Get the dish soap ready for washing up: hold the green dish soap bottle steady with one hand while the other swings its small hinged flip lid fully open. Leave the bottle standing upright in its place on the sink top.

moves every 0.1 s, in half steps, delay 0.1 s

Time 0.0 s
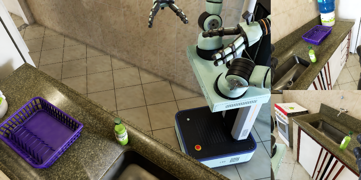C548 R523686530509530405401488487152t500408677i515590678m485590678e598634617 L559661445405531494497512599152t500592677i515409678m485409678e682696412

hold
R495508491500502500500t500504500i500497500m500497500 L493504495t500496500i500504500m500504500
R488518476502506498500t500507500i500493500m500493500 L484512485500500498500t500493500i500508500m500508500
R477532454503510496500t500509500i500490500m500490500 L470522471503498494500t500490500i500510500m500510500
R469544439503514496500t500510500i500490500m500490500 L459532461503498494500t500490500i500510500m500510500
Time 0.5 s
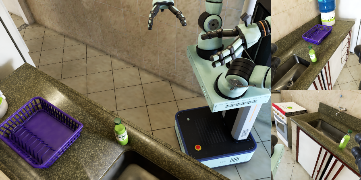C548 R521688527506531405401489490148t500414677i515584679m485584679e596634616 L557662443406532494498512599148t500586677i515416678m485416678e682695412

R463554428505518497500t500509500i500490500m500490500 L450538456503498492500t500491500i500510500m500510500
R458560421507520497500t500507499i500496499m500496499 L447540451503496492500t500493500i500510500m500510500e482488485
R456562416505522497500t500506499i500497499m500497499 L445542449503496492500t500494500i500510500m500510500e480484485
R454562416505522497500t500501500i500501500m500501500 L445542451503496492500t500494500i500510500m500510500e480482487
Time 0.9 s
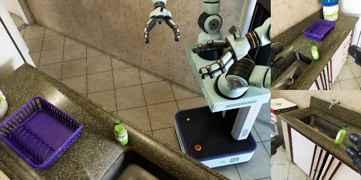C548 R513700511496534406400492501126t500425677i515574678m485574678e585633614 L546671433408538493496509600123t500575677i515429678m485429678e679693409

R458560421505522497500t500502502i500494501m500494501 L446540453503496492500t500493500i500504500m500504500e479478489
R461556423505520497500t500498500i500498500m500498500 L448540456501496492500t500493500i500504500m500504500e475474490
R463552428505518497500t500502500i500498500m500498500 L452536456501496494500t500492500i500504500m500504500e477476490
R464550434505518497500t500507500i500496500m500496500 L455534461503496494500t500499500i500504500m500504500e477478490
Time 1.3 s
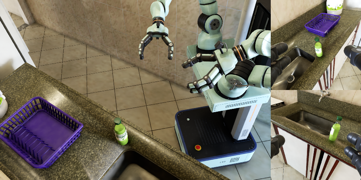C548 R503712494485537408401495514122t500426677i515571678m485571678e567634609 L535680423410544492495508600107t500566677i515436678m485436678e674689406

R467548438504518499500t500499500i500500499m500500499e441508449 L457532463503496494500t500503500i500500499m500500499
R469546439504516499500t500499500i500499500m500499500 L457532465503498494500t500501500i500501500m500501500
R467544436504516499500t500498499i500502500m500502500 L457532465501498494500t500498500
R463546438505518497500 L457532465501496494500t500490500i500508500m500508500
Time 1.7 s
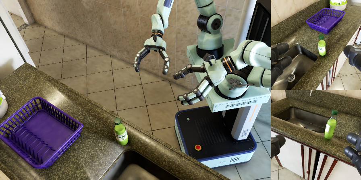C548 R496723480476540412403497525119t500428677i515570678m485570678e553636598 L525687415412548492494505600105t500566677i515439678m485439678e669684404

R462550433505518497500 L453534464503496494500t500497499i500501500m500501500
R460554429505518497500 L449538462503496494500e458474483
R456558420507520497500 L446544459503496492500
R452560418507522497500 L442544459503496492500i500498500m500498500
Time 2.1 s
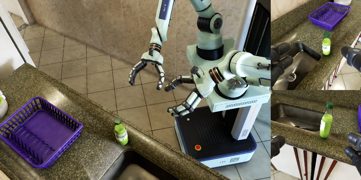C548 R488734466467544416407499536120t500428676i515571678m485571678e542639581 L515695407415552491492504600098t500562676i515441678m485441678e661678401

R452560418504522499500 L441546463503498492500
R450560417504522499500 L439546462503498492500e438470484
R450560416507522497500e509542364 L437548464503496492500e433470486
R450560416507520497500e528548357 L436548468503496492500e431470487
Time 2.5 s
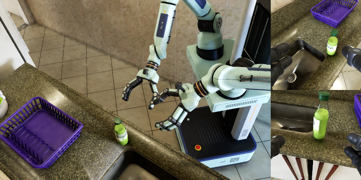C548 R477747448457548424413500549120t500428676i515571678m485571678e538646554 L502705399419558491490502600100t500562676i515440678m485440678e648671398

R451556422505520497500e542552357 L441546473501496494500e432472492
R454550430504520499500e546556369 L447542478501496494500e436476494
R462540444504516499500e542552395 L455534487
R470528459502512500500e534544422 L464524495503498496500
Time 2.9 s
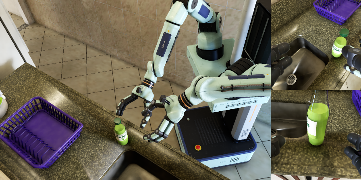C548 R467759432449553432420500560120t500428676i515571678m485571678e544657527 L490715393422562490488501599100t500562676i515440678m485440678e634666395

R481514477e523528453 L480512497
R493506491
R498500500500502500500 L500500500
R500498500
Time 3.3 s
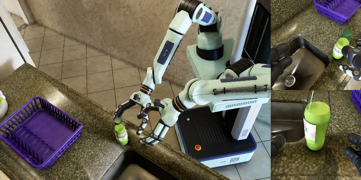C548 R464763428447553434422500563120t500428676i515571678m485571678e548663517 L486718392423563490487500599100t500562676i515440678m485440678e628664395

R500498500
hold
hold
hold
R500498502
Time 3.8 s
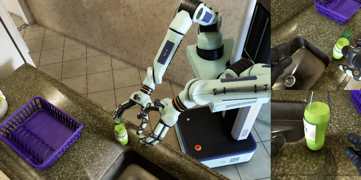C548 R464762428446553435423500564120t500428676i515571678m485571678e548663516 L486718393423563490487500599100t500562676i515440678m485440678e628664395

hold
hold
hold
R486510484t500504500i500498500m500498500 L496502499
R475522468t500507500i500494500m500494500e492538471 L492506499
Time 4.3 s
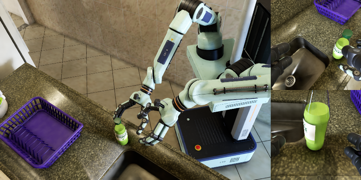C548 R464762428446553435423500564120t500428676i515571678m485571678e548663517 L486718393423563490487500599100t500562676i515440678m485440678e628664395

R466528460t500510500i500491500m500491500e494548461 L486512498
R466524458t500509500i500490500m500490500e494548463 L484516498
R473514467t500507500i500489500m500489500e492538474 L482516499
R483510481t500505500i500489500m500489500 L480518497
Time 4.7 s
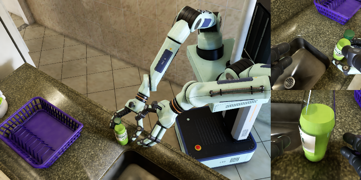C548 R457767420446553435423500563099t500439676i515561678m485561678e546672510 L483721392423563490487500599100t500562676i515440678m485440678e625664394

R491504493t500505500i500489500m500489500 L480518497
Rt500506500i500489500m500489500 L482518499
Rt500507500i500489500m500489500 L482518499
Rt500508500i500488500m500488500 L482520499
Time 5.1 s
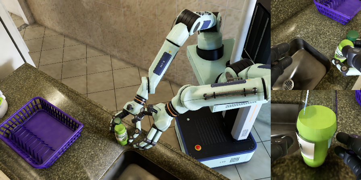C548 R455768418446553435423500564079t500446676i515547678m485547678e545675508 L479725392423563490487500599100t500562676i515440678m485440678e620663394

Rt500509500i500488500m500488500 L482520499
Rt500510500i500495500m500495500 L482520501
Rt500511500i500495500m500495500 L482520501
Rt500506500i500499500m500499500 L483520504
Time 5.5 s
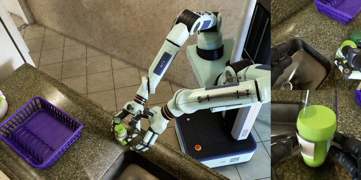C548 R455768418446553435423500564057t500457677i515536678m485536678e545675508 L475729391423563490487500599100t500562676i515440678m485440678e615663393

Rt500500499i500497499m500497499 L483520504
Rt500504498i500494498m500493498 L485520504
Rt500510498i500490498m500488498 L485522504
Rt500511498 L487522506
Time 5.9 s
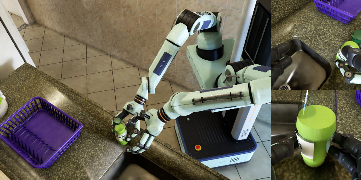C548 R455768418446553435423500564051t500460676i515533677m485535678e545675508 L471734392423563490487500599100t500562676i515440678m485440678e610664392

Rt500513498i500490499m500488498 L489520508
Ri500490498m500488497 L491518509
L495514507
L497510508
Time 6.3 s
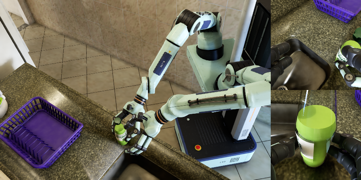C548 R455768418446553435423500564050t500461676i515532678m485534678e545675508 L469738393423563490487500599100t500562676i515440678m485440678e606666390

hold
hold
hold
L479504503
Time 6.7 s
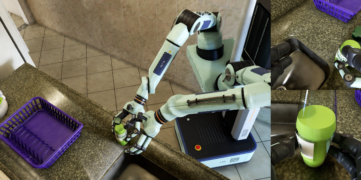C548 R455768418446553435423500564050t500461676i515532678m485534678e545675508 L468739394423563490487500599100t500562676i515440678m485440678e606667389

L461506506
L466504509
L487498508
L499490506e497488510
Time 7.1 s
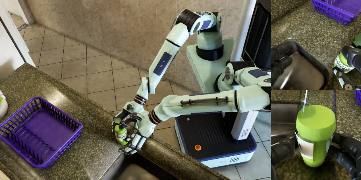C548 R455768418446553434423500563050t500460676i515532678m485534678e545675508 L462740395423563490487500599100t500562676i515440678m485440678e600670388

L499482504
L500472502
L499468506
L491474517
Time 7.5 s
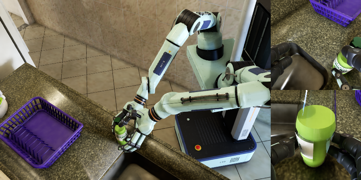C548 R455768418446553434423500563050t500460676i515532678m485534678e545675508 L463736396423563490487500599100t500562676i515440678m485440678e600667390

L483482530
L480480537
R502500498 L480478535
L481480531
